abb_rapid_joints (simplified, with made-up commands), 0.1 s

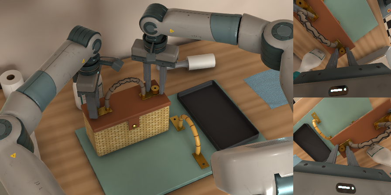R joints 99 16 -101 67 -79 85 88, 754 -99 1000, 0 0 -100, 62 79 0, 32. L joints 90 19 -84 72 -93 95 -64, 739 101 1000, 0 0 -100, -90 44 0, 32. Torso joints 716. Base. Camera -176 278 2018, 64 -24 -73, -37 -93 -2
T_ROB_R: MoveAbsJ [99.1,16.4,-101.4,67.3,-79.5,84.6,87.6], v10, fine, tool0;
T_ROB_R: g_MoveTo 31.9;
T_ROB_L: MoveAbsJ [90.0,19.4,-83.6,72.1,-92.7,95.3,-63.6], v10, fine, tool0;
T_ROB_L: g_MoveTo 31.5;
Set_torso [716.4];
Set_base [0.0,0.0,0.0];

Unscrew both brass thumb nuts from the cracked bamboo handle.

T_ROB_R: MoveAbsJ [100.4,16.1,-104.0,67.2,-77.4,83.1,123.1], v150, fine, tool0;
T_ROB_L: MoveAbsJ [90.3,19.4,-84.1,72.0,-92.3,95.1,-99.6], v20, fine, tool0;
Set_base [-0.1,0.0,0.0];
